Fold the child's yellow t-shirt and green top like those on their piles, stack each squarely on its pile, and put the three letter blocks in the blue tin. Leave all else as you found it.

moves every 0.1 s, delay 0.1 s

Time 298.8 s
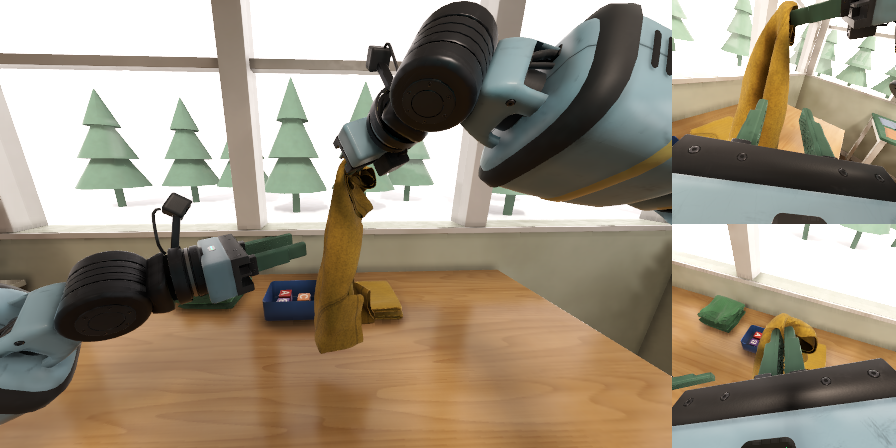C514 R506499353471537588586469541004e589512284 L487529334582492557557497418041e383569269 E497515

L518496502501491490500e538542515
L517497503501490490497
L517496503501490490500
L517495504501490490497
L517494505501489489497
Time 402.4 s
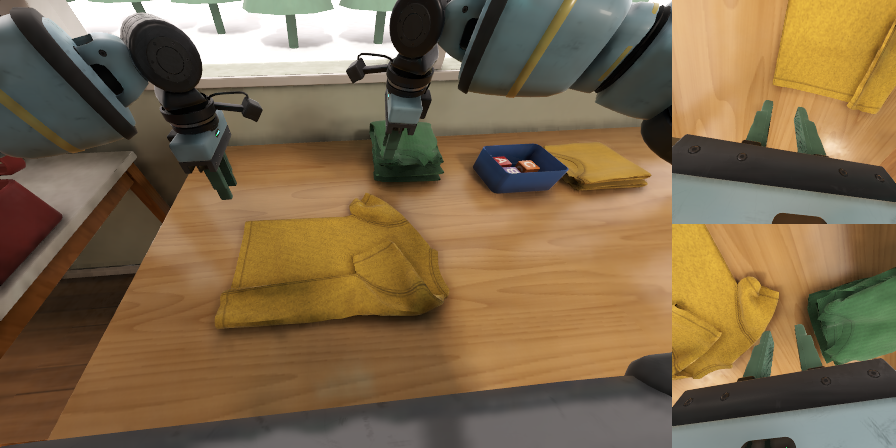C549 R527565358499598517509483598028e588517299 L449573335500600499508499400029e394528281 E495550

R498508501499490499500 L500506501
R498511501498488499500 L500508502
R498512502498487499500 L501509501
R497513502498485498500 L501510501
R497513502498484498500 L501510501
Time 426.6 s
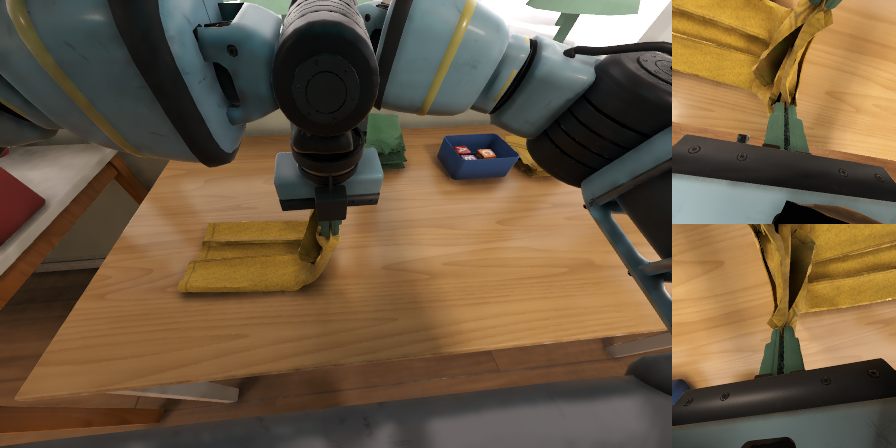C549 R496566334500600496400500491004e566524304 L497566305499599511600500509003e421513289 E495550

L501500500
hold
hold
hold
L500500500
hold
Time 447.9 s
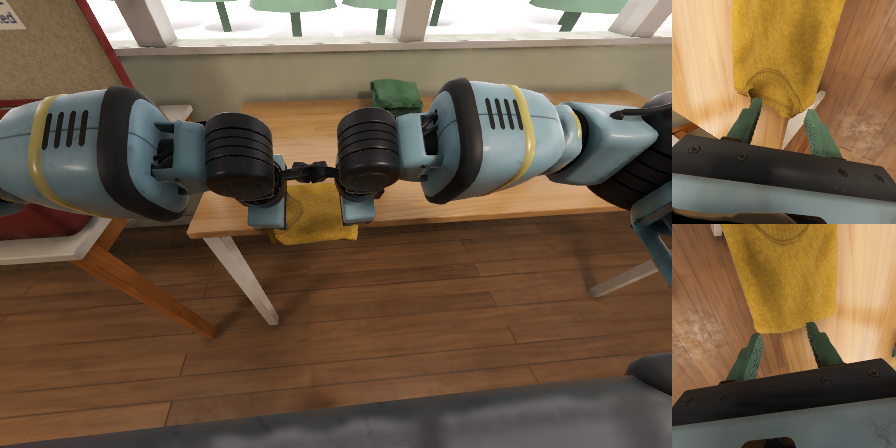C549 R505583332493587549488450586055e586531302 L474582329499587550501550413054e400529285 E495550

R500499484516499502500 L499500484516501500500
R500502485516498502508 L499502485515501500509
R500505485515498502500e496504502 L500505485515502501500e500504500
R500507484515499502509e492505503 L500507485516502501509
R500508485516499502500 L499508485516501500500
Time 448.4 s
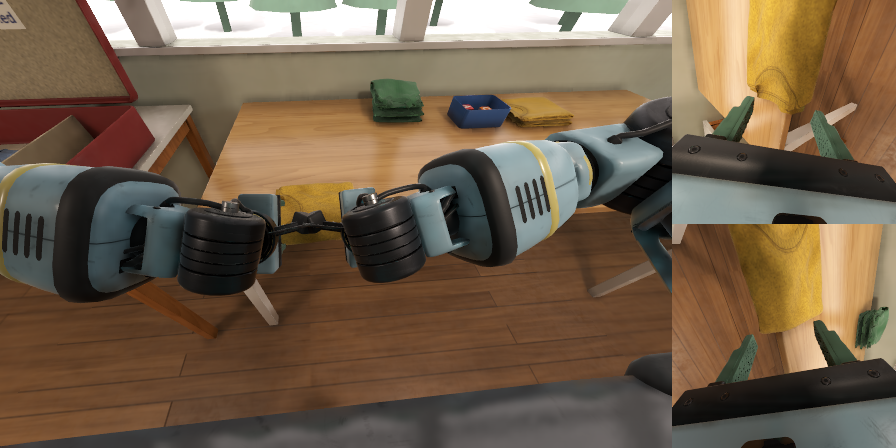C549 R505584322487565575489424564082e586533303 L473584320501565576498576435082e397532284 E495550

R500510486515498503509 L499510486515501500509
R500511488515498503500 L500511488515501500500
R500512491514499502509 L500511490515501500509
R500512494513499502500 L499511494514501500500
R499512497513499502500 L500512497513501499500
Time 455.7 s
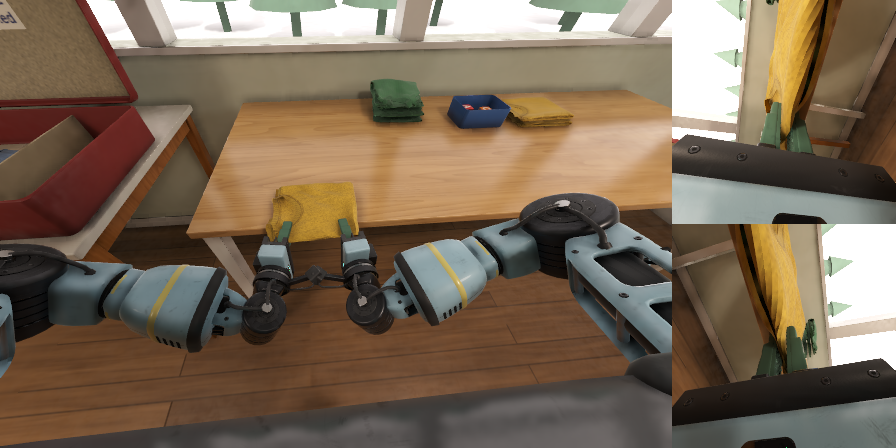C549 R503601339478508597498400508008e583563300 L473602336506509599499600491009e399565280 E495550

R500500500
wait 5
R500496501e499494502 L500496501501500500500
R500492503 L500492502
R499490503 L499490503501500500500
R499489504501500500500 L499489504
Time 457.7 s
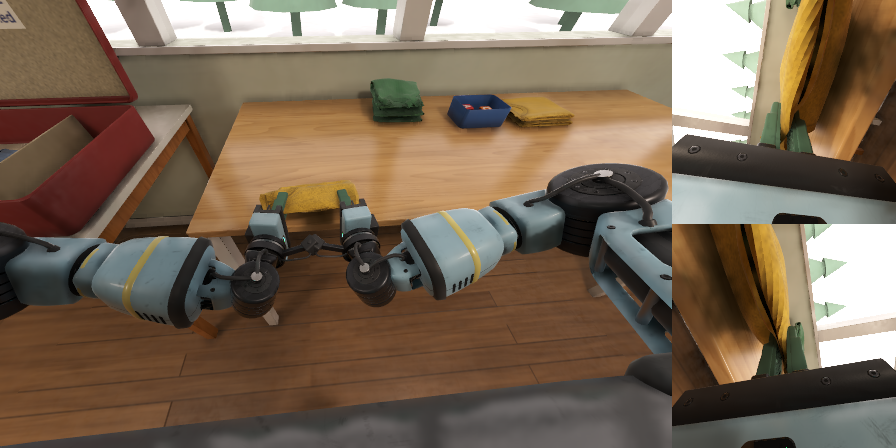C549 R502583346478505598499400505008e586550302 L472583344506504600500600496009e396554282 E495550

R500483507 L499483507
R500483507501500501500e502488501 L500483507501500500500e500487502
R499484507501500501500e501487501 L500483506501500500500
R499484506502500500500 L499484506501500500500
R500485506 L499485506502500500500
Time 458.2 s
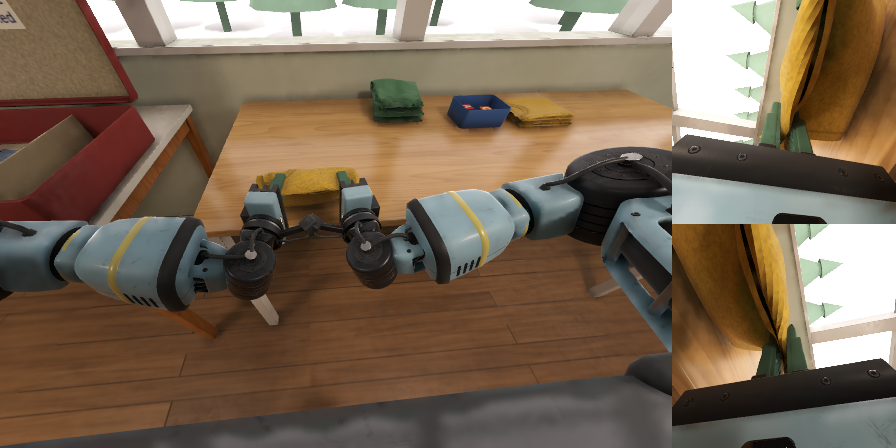C549 R502574350478503598499400502008e586545302 L472574348506502600500600498009e395549282 E495550

R500485506501500500500 L499485506
R500484506501500501500 L499485506501500500500
R499485505 L499485506501500500500
R500491503501500500500 L500491504
hold
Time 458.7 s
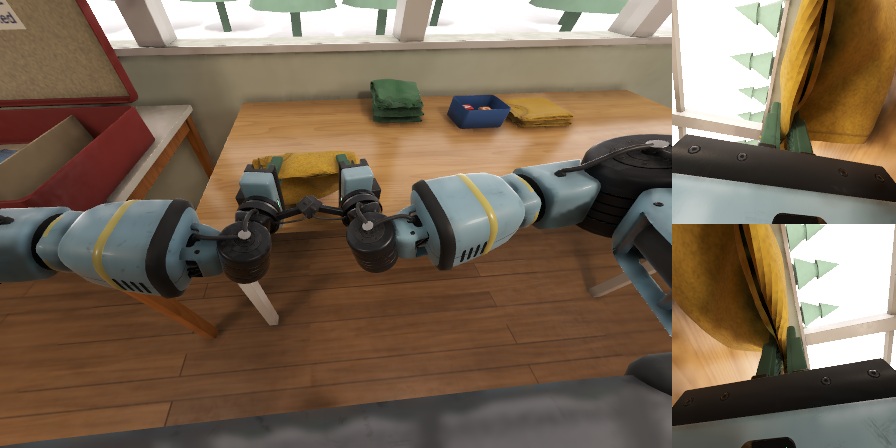C549 R501566353478501598500400501008e587542302 L472566351506500600500600500009e395545282 E495550

hold
L500500499
hold
hold
hold
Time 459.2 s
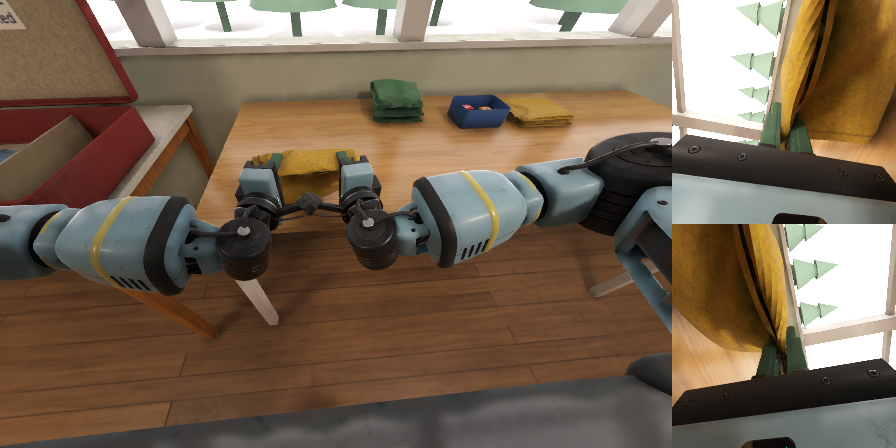C549 R502566353478500598500400500008e588542302 L472566351506500600500600500009e395545282 E495550

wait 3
R500501499
R500504495 L500503495
R501507490499500500500e500502500 L501507490499500500500
R501509488e499500501 L501510488
R501509489499500500500e499503500 L501510488499500500500e499504500
R500510490498500500500 L501510489498500500500e500502500
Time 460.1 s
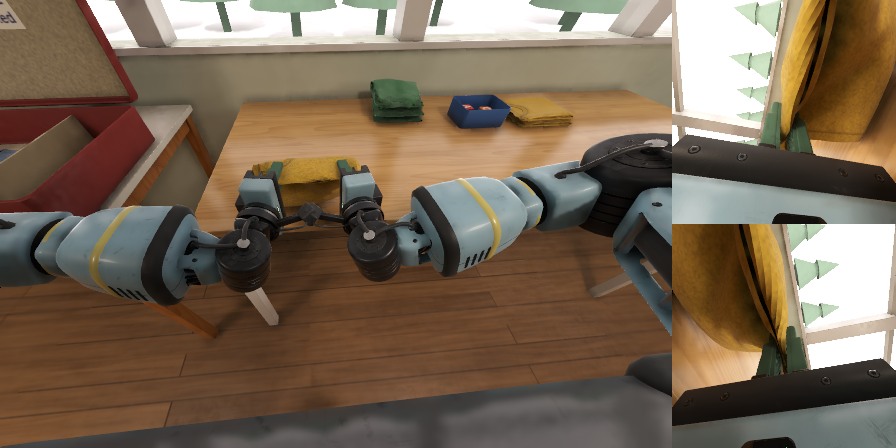C549 R502569348478502598500400502008e587543302 L472569346506502600500600498009e395547282 E495550

R501511490 L501510489e501504500
R501513489499500499500 L501513489499500500500
R501513490499500499500 L501513490499500500500
R501513491499500500500 L501513491498500500500
R500515491498500500500 L501514491
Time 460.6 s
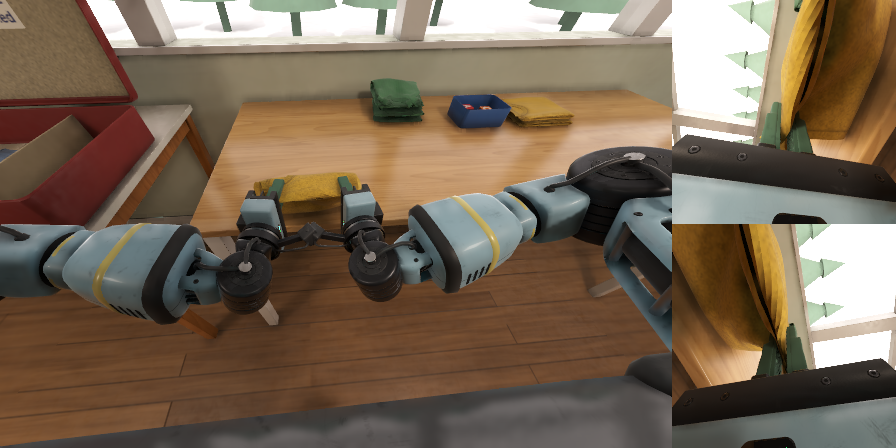C549 R502575343478504598499400504008e587546302 L472575341506504600500600496009e395550282 E495550

R500515491 L501515491499500500500
R500514492499500499500 L500515492498500500500
R501515492498500499500e497505500 L500515493e502505500
R501515493 L501514493499500500500
R501513494499500500500 L501513494498500500500
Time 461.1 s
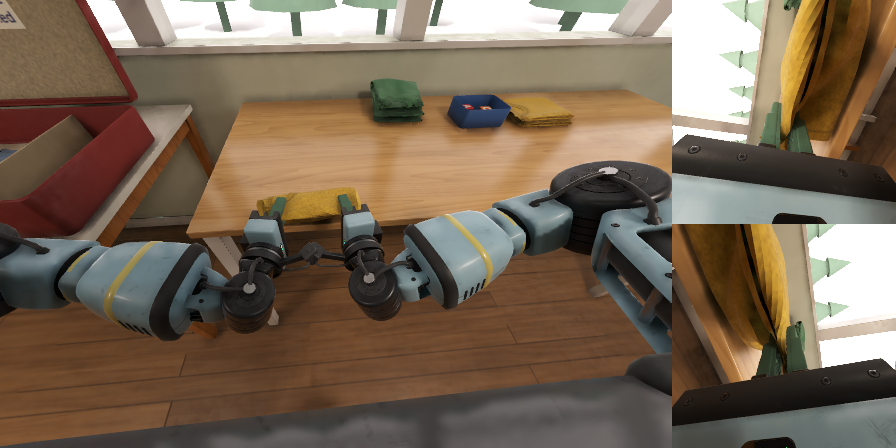C549 R503584338478508597498400508008e585552302 L473584336506507600500600493009e396555281 E495550

R501514494498500500500 L500514494
R500513494 L500514494499500500500
R500512495499500500500 L501512495499500500500
R500508497 L501508497
L500503499
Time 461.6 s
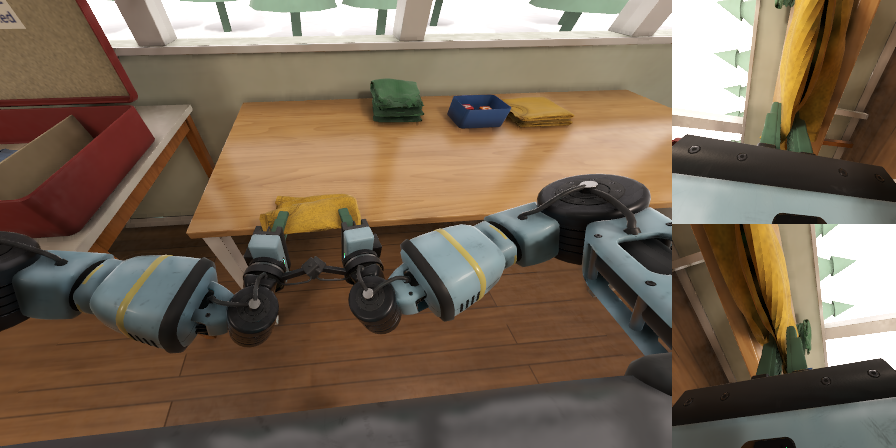C549 R503590336478510597498401510008e585556301 L473590333506510599500600490009e397560281 E495550

R500500500
hold
hold
R501502495 L500502495499500501500
R501505490 L501505491
R501507489500500499500e496503500 L501507490e503504501
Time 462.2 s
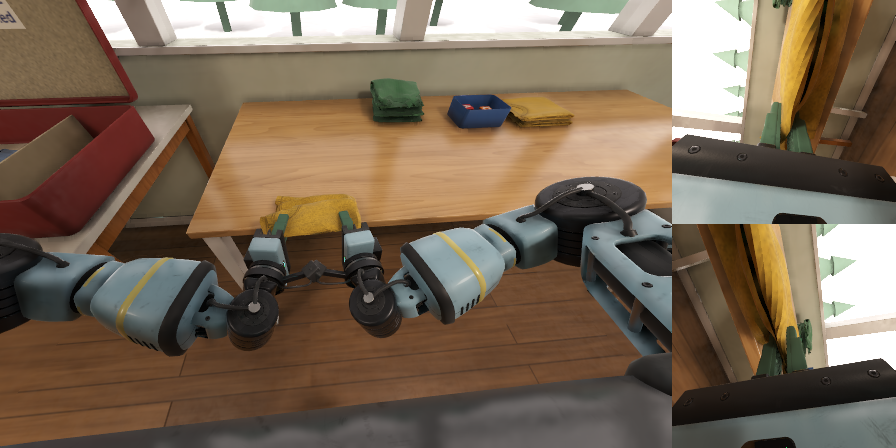C549 R503591333478510597498401510008e584557301 L473591331506511599499599489009e397560281 E495550

R501508490 L501508490
R501508492 L501508491
R501509493 L501509492
R500510493 L501510493
R500511494 L500511494
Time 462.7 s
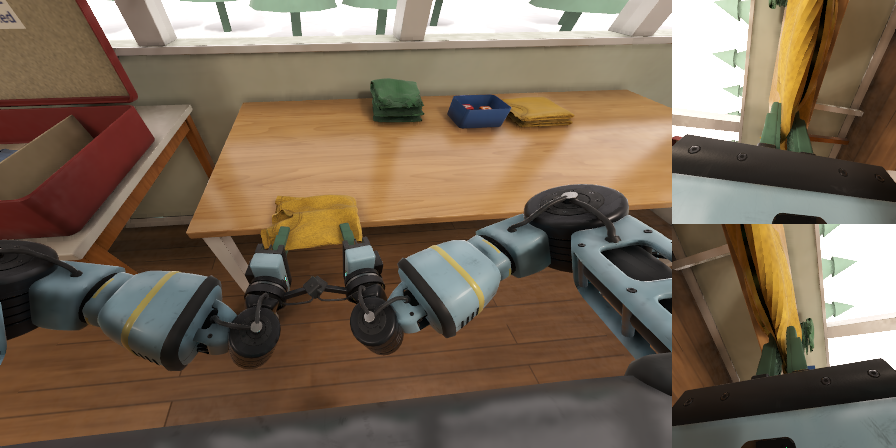C549 R503596329478510597497401510008e583561301 L474596326506511599499599490009e398564280 E495550

R500511495 L500510496
R500508497e502510496 L500508497
R500506499e504510496 L500506499
R501503502e505508496 L500503501
R500502504 L500502504
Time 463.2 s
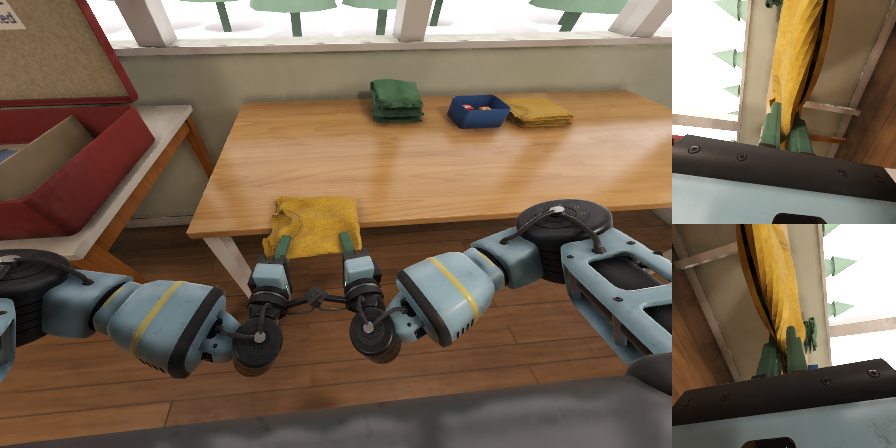C549 R504600328478510597497401510008e584566299 L474600325506511599499599490009e398567279 E495550

R500500506 L500501506
R499500508 L499501508
R500501510 L499500510e501495502
R499501511 L499500512e501495503
R499500514501500500500 L499500513500500500500e501496502
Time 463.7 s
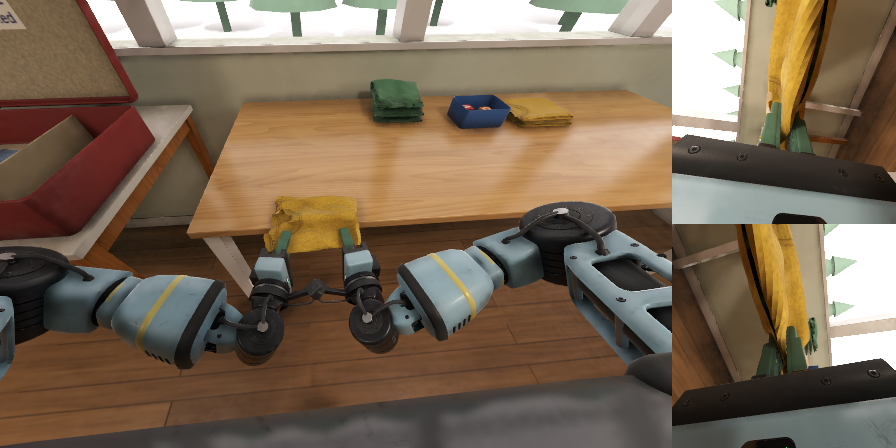C549 R503601332478510597497401510008e584565299 L473601330506510599499599490009e399565280 E495550

R499500516 L498500516501500500500e500497501
R499500517 L498499517e501495502
R500501511 L499500511e501498501
hold
hold
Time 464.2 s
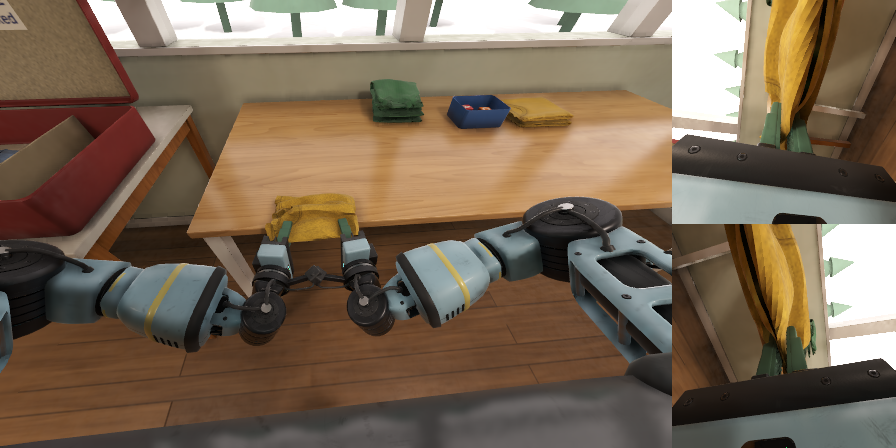C549 R503600338478509597498400509008e584564300 L473601336506509599499600491009e399564281 E495550

hold
R501503502 L499500500
R501503500500501501500 L499499497501499500500
R501502500 L499499497
R501502499499500500509 L500499497
R501501499 L500500498500500499500
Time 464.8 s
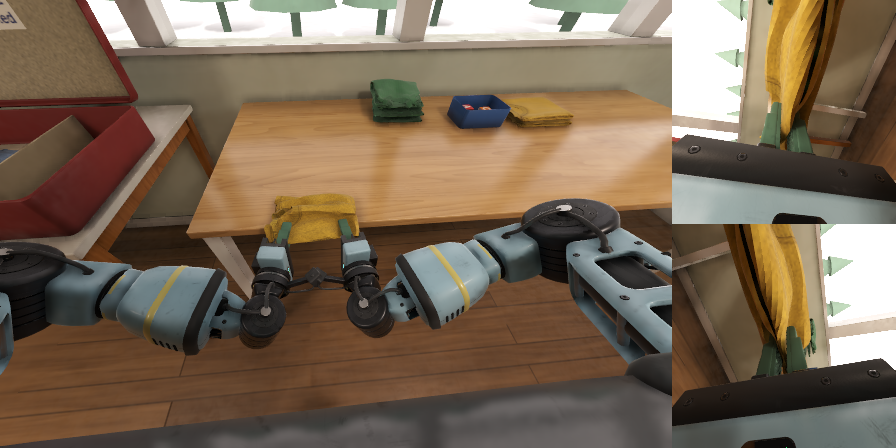C549 R503600337479508597499400508010e584565299 L473600334506509599499600491009e399564281 E495550

hold
hold
R500500500500500500517
hold
R501499498500501500506
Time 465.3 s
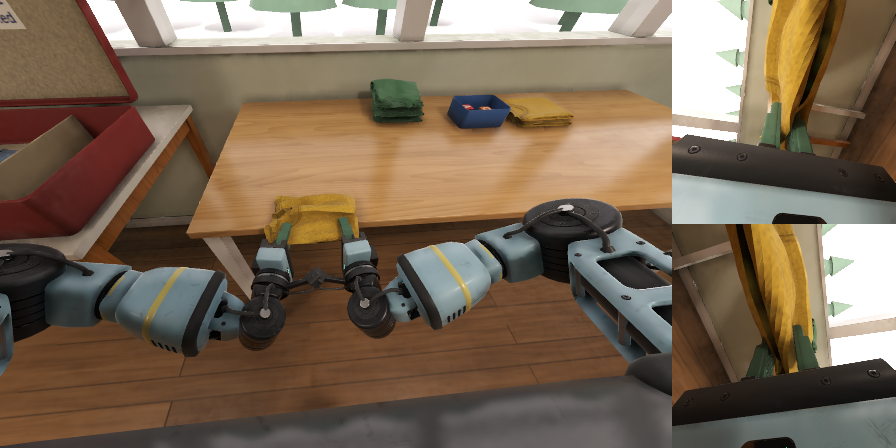C549 R503600337478509597498400509034e585564299 L473600334506509599500600491009e399565280 E495550

R502498491
R502499482500500500504
R505499473499501500500e499505499
R506498468498502499503
R506497472498502499500e500513495
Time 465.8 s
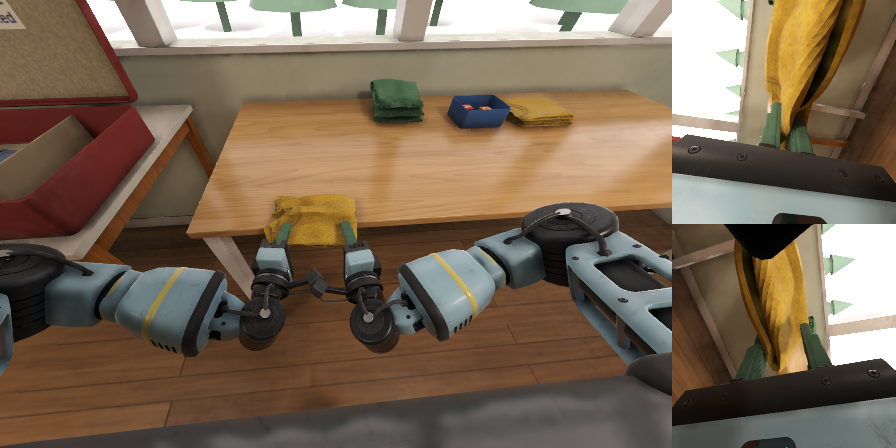C549 R505600329480510597498400510041e585566298 L473600334506509599500600491009e399565280 E495550

R505497479498502500503e504516492
R505496489497502501500e504510494
R503493497495502502500 L500500500
R503489501492503503500
R503485502490503505505
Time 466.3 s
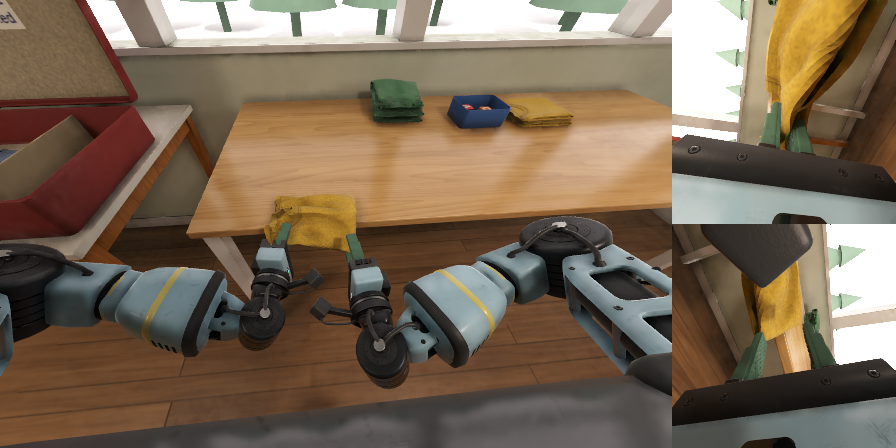C549 R507597320483517597500402518047e587570296 L473600334506509599500600491009e398565280 E495550

R502484503488503506500
R501482503487503507503
R501481503486503508500
R501482504486504508500e505489503
R501484504486504508500
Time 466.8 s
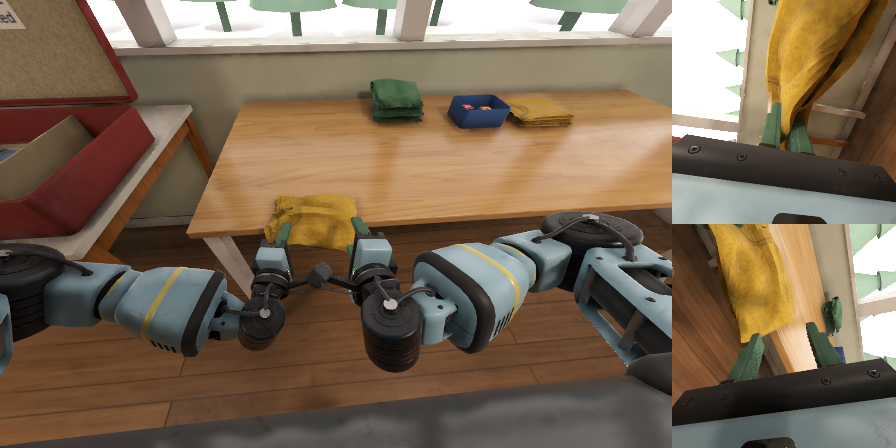C549 R508588321485536592512408538055e590567296 L473600334506509599500600491009e398565280 E495550

R501486504486504509505
R501490503487505509500
R501494504488505508500
R500497505489505507500
R499499507490506506504
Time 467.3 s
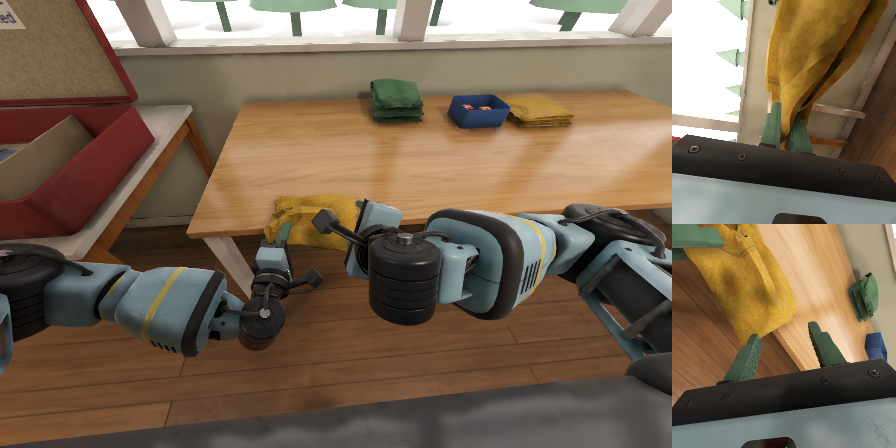C549 R509581324485558580532426559060e591565297 L473600334506509599500600491009e399565280 E495550

R497500508491507506500
R497501510490508506500
R496501511490509507500
R494501512490510507504
R494501514490511506500
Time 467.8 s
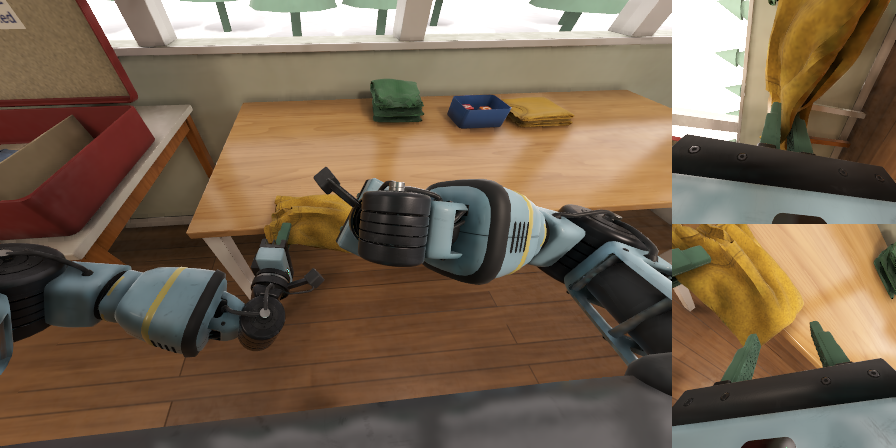C549 R507581329488571570549443566068e586567298 L473600334506509599500600491009e398565280 E495550

R493500515490511506500
R493500515490511506500e485496505
R492501516490511506504e486491506
R491500517490512506500e487487507
R492500516490512505500e487485507
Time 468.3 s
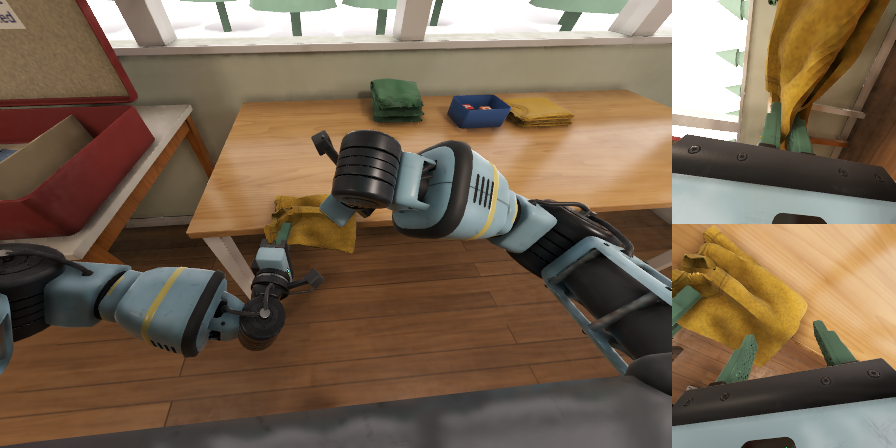C549 R503582338493583556569463563072e578563301 L473600334506509599500600491009e398565280 E495550

R491500516491512505500e485490505
R491500516491512505504
R491501516491512505500
R492501515492512505500
R492500514493512505500
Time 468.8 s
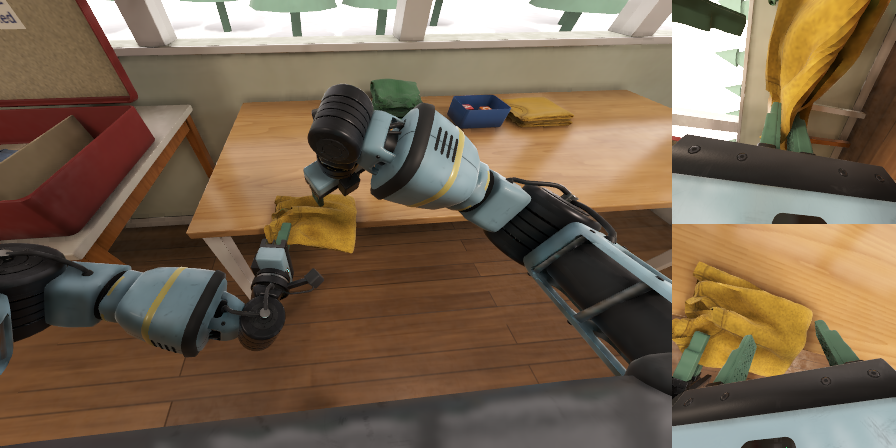C549 R499582346497590543583479551076e571560303 L473600334506509599500600491009e399565280 E495550

R492500514493511504504
R493500513494510503500
R494501511495510503500
R495502510495510503500
R496503509495509502500
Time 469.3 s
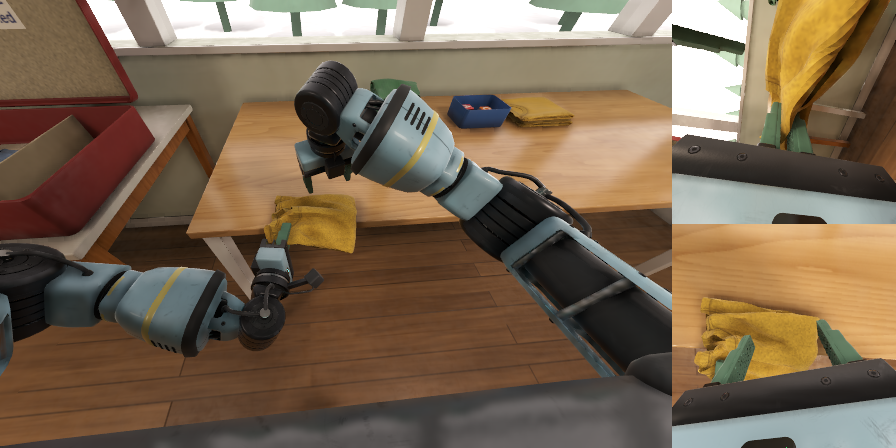C549 R494583353498595530594492533080e559558303 L473600334506509599500600491009e399565280 E495550

R497502505
R499500501500501501500
hold
hold
R498503502498504501503 L500499499
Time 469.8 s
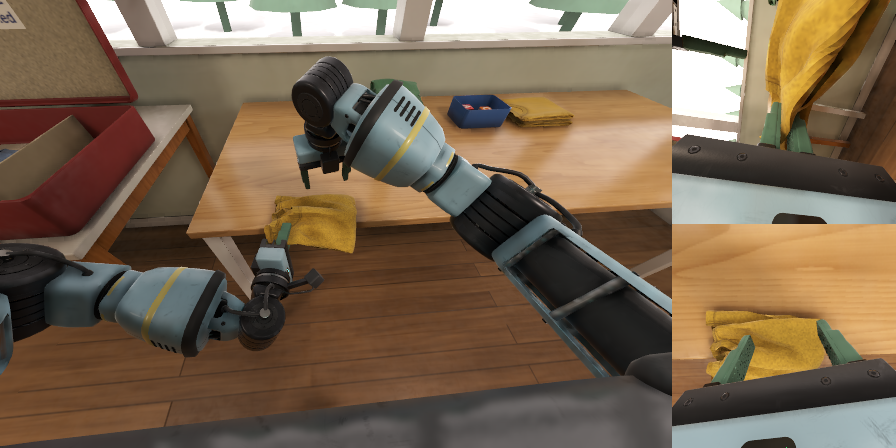C549 R494583355498596527596495527080e558557303 L473600334506509599500600491009e398565280 E495550

R495506504496508501500 L500499498
R495509505495509501500 L500499498500500501500
R496511506496508502500
R497513507496509502500 L501500500
R497513506496508501500
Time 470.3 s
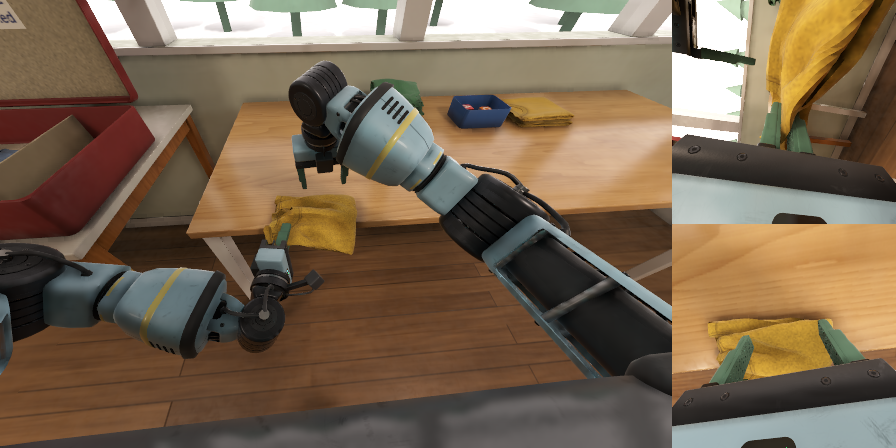C549 R492588358498598520599499514083e551557303 L473600333506509599499600491009e399564280 E495550

R498507503
R499502501500501500500
L500500500
hold
R499501499
R498505493
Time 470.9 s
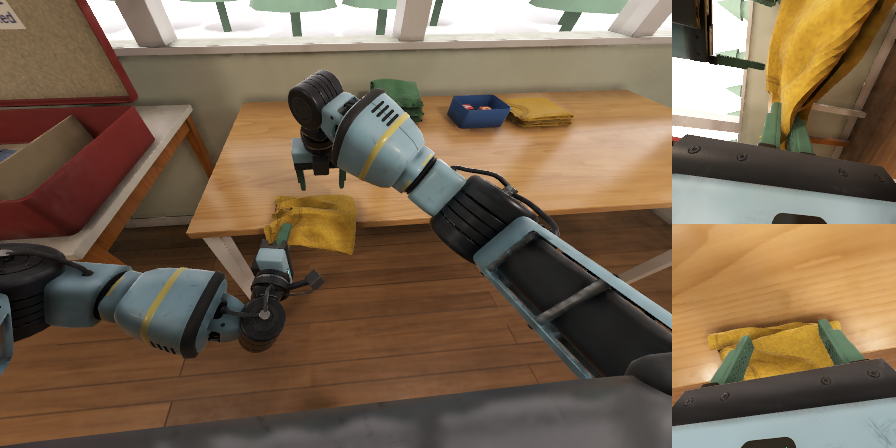C549 R491591359499598518600500508083e550557302 L473600333506509599499600491009e399565280 E495550

R496509488
R497512488
R497512491
R498511494
R499510497499500501500
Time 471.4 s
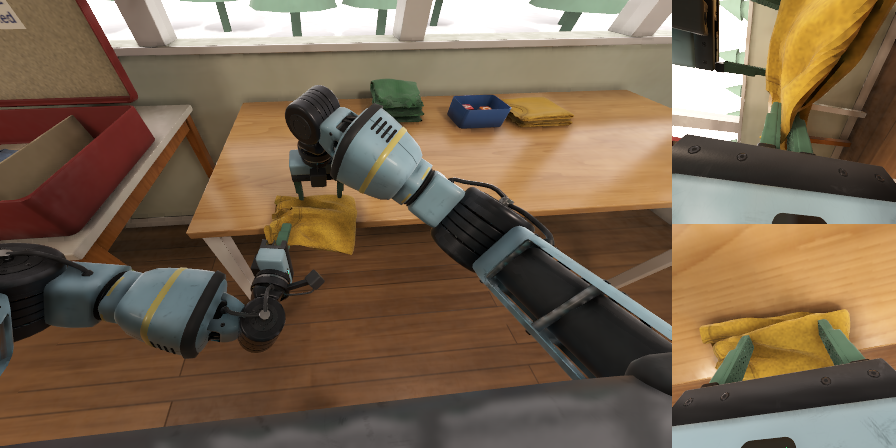C549 R489596354499598518600500508083e551563301 L473600333506509599499600491009e399565280 E495550

R500510499
R501510499
R501506499
R500502500
hold
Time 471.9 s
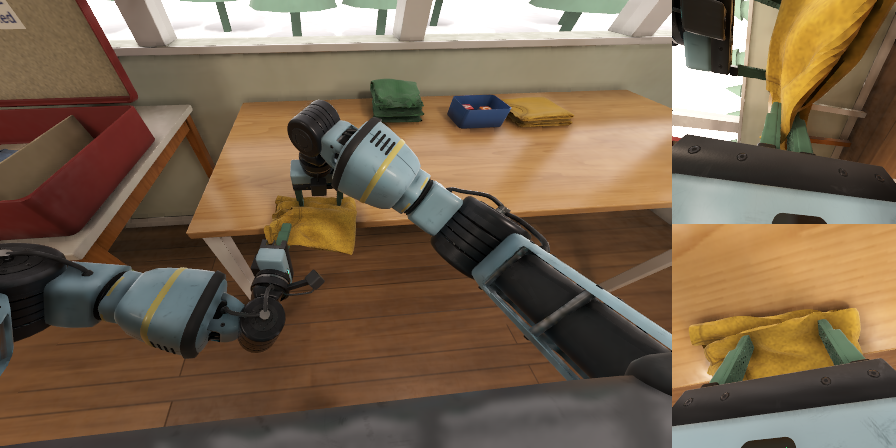C549 R489600353498599517600501508083e552565301 L473600333506509599499600491009e399565280 E495550

hold
hold
hold
hold
R500501500
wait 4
R500502500
hold
R500501500
hold
hold
R500501502 L500499500498500500500
R500501505 L500499500496500500500
R499501507 L500498500495500500500
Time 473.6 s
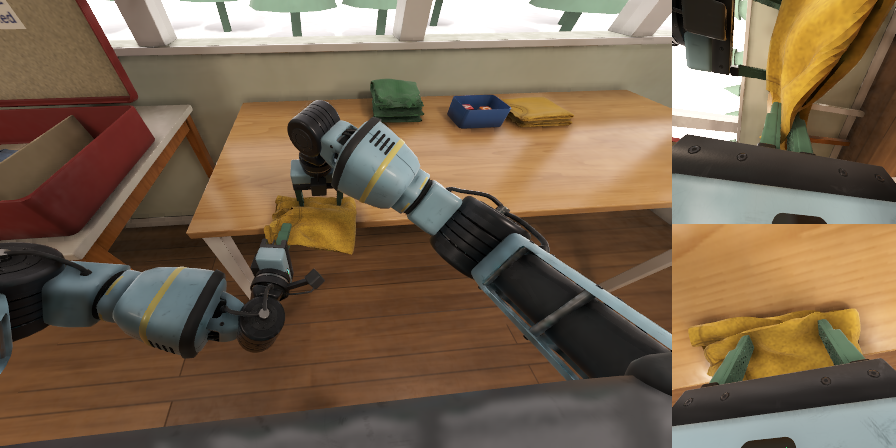C549 R489600354498599517600500508083e551565301 L473599333506511599499599489009e398564280 E495550

R499501509 L500498500494500500500
R499501509501500499500 L500498500493500500500e498491502
R500501510 L500498500493500500500
R500501510 L500498500493500500500
R500500510 L500498500493500500500
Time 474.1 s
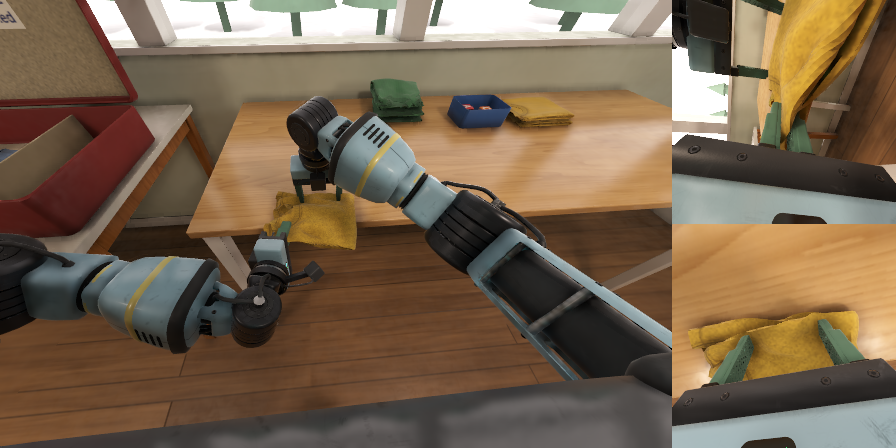C549 R489600359499599517600499508083e548562301 L473598333506523597499597477008e397560281 E495550

R499501509 L500498500494500500500
R499501509 L500498499494500500500
R499501508 L500498499494500500500
R500501507 L500498500495500500500
R500501505
